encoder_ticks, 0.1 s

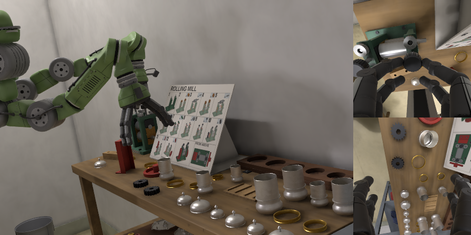R joints 45 -23 91 58 117 151 72, 380 -500 183, 14 -15 -98, 99 1 14, 126, tips 18 -74 147, 18 74 147, -18 74 147, -18 -74 147. L joints -23 45 52 9 61 -147 162, 594 -27 203, -10 2 -99, -19 -98 0, 29, tips 18 23 146, 18 -22 146, -18 -20 146, -18 22 146. Torso joints 699. Base. Camera -193 -1706 430, 48 86 -16, 84 -51 -17
2563,1785,3082,2713,3379,3770,2863,126,18,-74,147,18,74,147,-18,74,147,-18,-74,147,1786,2561,2644,2149,2737,377,3889,29,18,23,146,18,-22,146,-18,-20,146,-18,22,146,699,0,0,2048

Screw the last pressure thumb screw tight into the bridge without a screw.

2563,1784,3082,2713,3379,3770,2864,126,18,-74,147,18,74,147,-18,74,147,-18,-74,147,1787,2558,2646,2149,2737,375,3885,28,18,24,146,18,-21,146,-18,-15,146,-18,18,146,699,0,0,2048
